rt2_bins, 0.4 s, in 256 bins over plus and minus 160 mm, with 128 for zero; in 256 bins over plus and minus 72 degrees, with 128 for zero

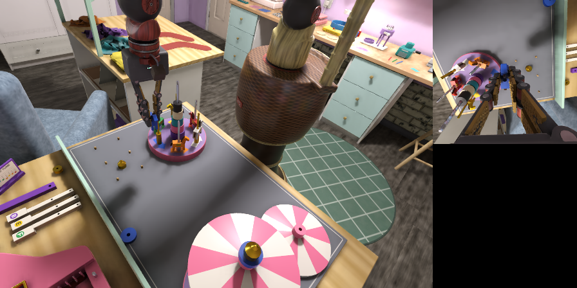R 615 263 216, 0 1 -100, 96 28 1, 17. Camera 638 780 618, -29 -66 -70, -95 29 12

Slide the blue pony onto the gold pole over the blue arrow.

0 114 83 127 128 128 137 234
